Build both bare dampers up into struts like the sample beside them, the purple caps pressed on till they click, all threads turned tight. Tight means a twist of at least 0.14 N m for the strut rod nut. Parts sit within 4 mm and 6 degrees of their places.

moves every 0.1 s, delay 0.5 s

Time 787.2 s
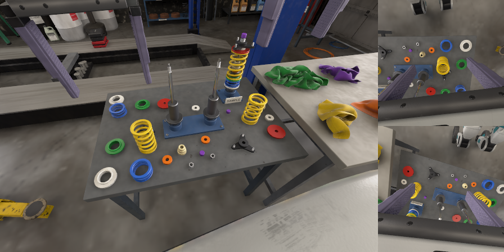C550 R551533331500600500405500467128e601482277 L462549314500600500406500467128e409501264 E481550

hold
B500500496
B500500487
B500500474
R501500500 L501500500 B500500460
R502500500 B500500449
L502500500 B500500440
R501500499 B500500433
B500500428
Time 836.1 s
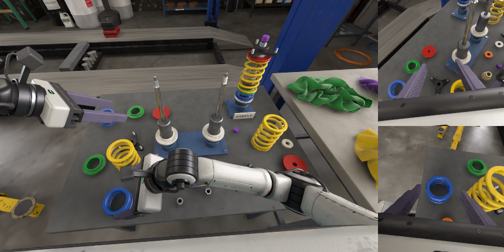C552 R448625277430572496495500600099e566600273 L446586328549571551573500432072e365550237 E497552

R500500500
R498503500
R496510500
R494516500
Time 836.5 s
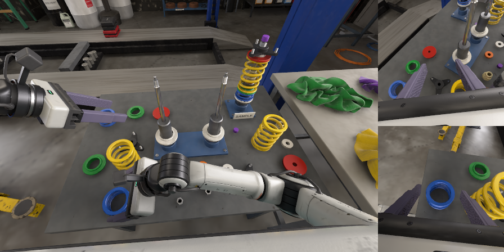C552 R444627276429571496494500600099e564601272 L446586328549570552573500431072e365549237 E497552

R493518499
R493517499
R494515500
R496510500
hold
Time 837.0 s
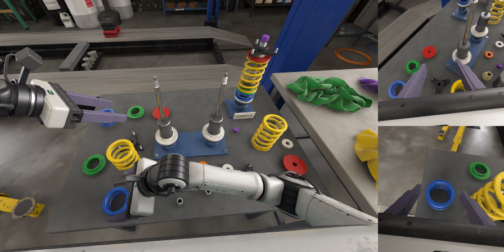C552 R443629276429571496494500600099e563601272 L446586328549570552573500432072e365550237 E497552

R500501500
hold
hold
R500500500500500500474 L500500500500500500528
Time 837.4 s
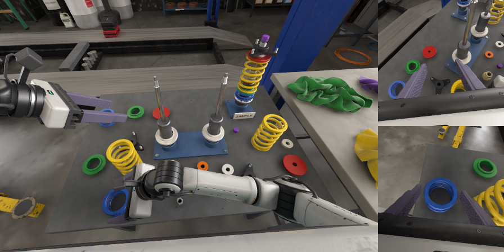C552 R441636276429571496494500600099e561603270 L446586328548570552573500432072e365550237 E497552

hold
hold
hold
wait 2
R504495500 L499504504
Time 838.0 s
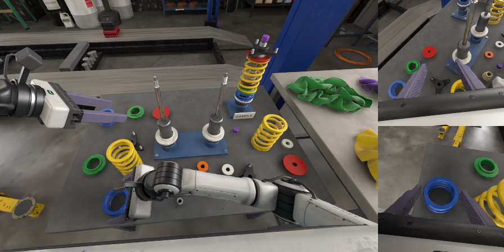C552 R440637276429571496494500600098e561603270 L446586328549570552573500432072e365550237 E497552

R511485501500499500500 L496512513
R521475504500498500500 L492521523499499500500
R530467506500497500500 L490529531
R535464507500497500500 L488532536
R537462508500497500500 L487533537
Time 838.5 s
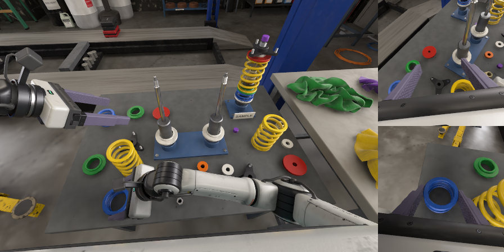C552 R440637276429571496494500600082e561603270 L446586328549570552573500432100e365550237 E497552

R537462508499497500500 L488533538501499500500
R537462510499497500500 L489532540
R536461511500497501500 L488532540
R534460512 L488532540
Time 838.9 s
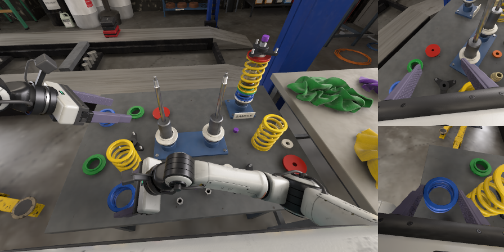C552 R449628277430571494492500600082e568600273 L443595337548571551573499432100e367555242 E497552

R532459514500498500500 L489532538501498500500
R530458516 L491533536
R527457518 L493530530500498501500
R525456520 L498524521
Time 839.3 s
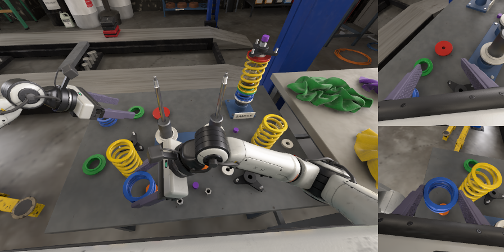C552 R465612281430571491488501599082e581592279 L438609354549570552573499432100e373564251 E497552

R523456522 L500516511
R521456524 L500507504
R519456525500501500500
R519457527500502500500
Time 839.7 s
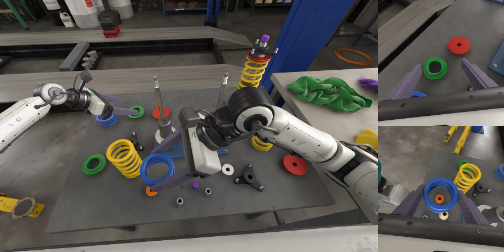C552 R479594287430571489485500599082e592582283 L434624370548570552574499433100e383572262 E497552

R520459529500503500500
R520461531
R522465533501502501500
R525470535501503501500
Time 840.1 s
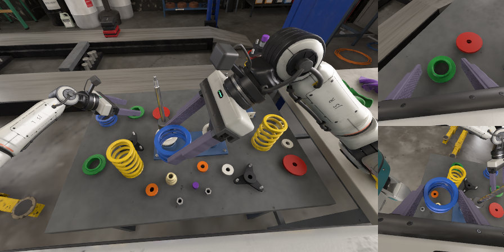C552 R490575296430571489485501599082e596571288 L433631376547571553575499434100e389575267 E497552

R530476537500504500500
R533482538500503500500
R533490535500502500500
R530499531501502500500
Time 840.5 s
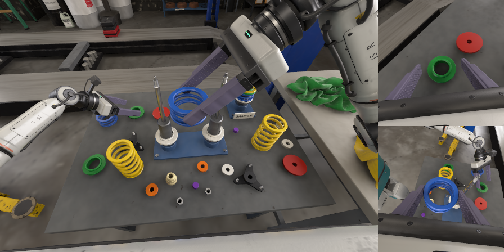C552 R499557308430571491488501599082e597560293 L433631376547571553575500434100e389575267 E497552

R522509523501502500500
R512520512
R505532504
R501543500
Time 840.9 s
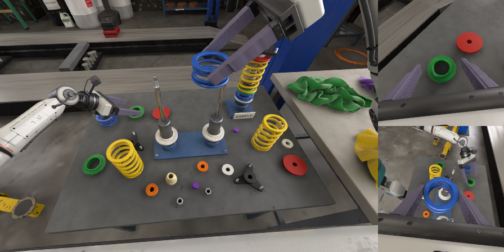C552 R511546324429571494492501600082e599552294 L433631376547571553575500434100e389574267 E497552

R500550500
R500553500
R500552500
R500550499
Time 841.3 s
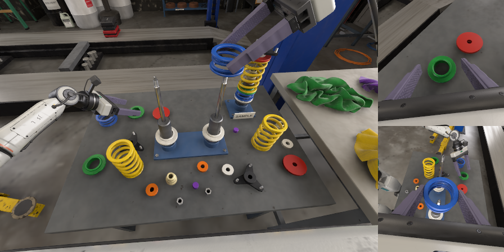C552 R521550334429570495494500600082e602553292 L433631376547571553575500434100e389574267 E497552

R500543499
R501533500
R501520500
R500508499
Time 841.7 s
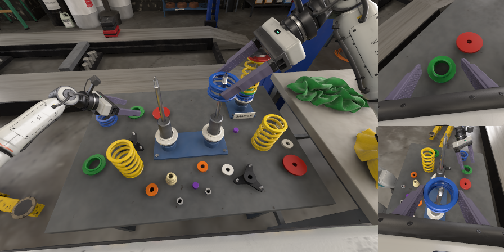C552 R521571335429570496494500600082e606563285 L433631376547571553575500434100e389574267 E497552

R500501500
hold
R500499500
R500505499 L502505502
